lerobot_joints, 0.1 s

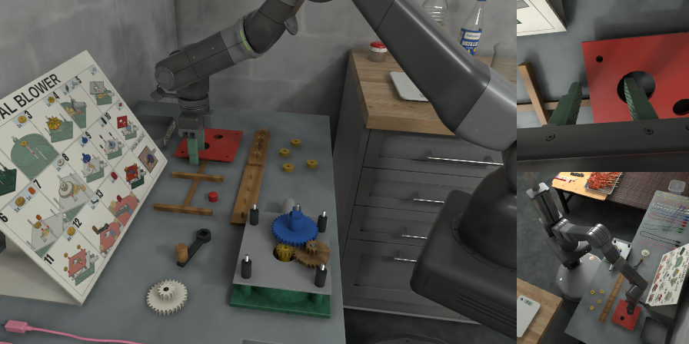R joints -11 65 54 0 61 -16, 721 62 18, 0 0 -100, 46 -89 0, 50. Torso joints 472. Base. Camera 145 662 514, 46 -70 -55, -82 -57 3
{"j1.pos": -11.0, "j2.pos": 64.9, "j3.pos": 54.0, "j4.pos": 0.0, "j5.pos": 61.3, "j6.pos": -16.1, "grip.pos": 46, "t1.pos": 472.5, "forward.pos": 0.0, "left.pos": 0.0, "turn_left.pos": 0.0}

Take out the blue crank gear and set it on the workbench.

{"j1.pos": -11.0, "j2.pos": 64.8, "j3.pos": 53.9, "j4.pos": 0.0, "j5.pos": 61.5, "j6.pos": -16.1, "grip.pos": 46, "t1.pos": 472.5, "forward.pos": -0.1, "left.pos": -0.1, "turn_left.pos": 0.0}
